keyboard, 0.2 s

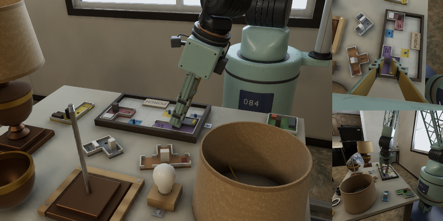R 22 433 727, -31 94 11, 34 0 94, 28. Camera 492, -2 50 87, 100 3 0

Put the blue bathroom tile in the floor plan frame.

> r8
